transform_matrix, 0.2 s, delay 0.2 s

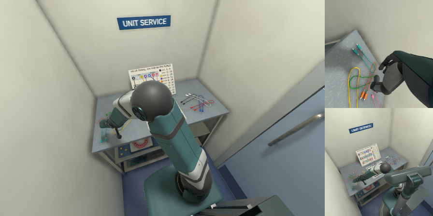R 524 340 121, 53 -15 -83, 28 96 1, 12, tips 18 28 106, 17 66 108, 6 44 74. Base. Head -19 47. Camera 15 147 740, 65 -22 -73, -32 -95 0
matrix: -0.798 0.283 0.532 0.524 0.242 0.959 -0.147 0.340 -0.552 0.011 -0.834 0.121; gripper: 0.012; thumb: 0.018 0.028 0.106; index: 0.017 0.066 0.108; middle: 0.006 0.044 0.074
base: 0.000 0.000 0.000
head: -0.327 0.820

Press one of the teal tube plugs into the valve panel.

matrix: -0.836 0.135 0.531 0.482 0.115 0.991 -0.070 0.434 -0.536 0.002 -0.844 0.065; index: 0.017 0.066 0.107; middle: 0.006 0.044 0.075
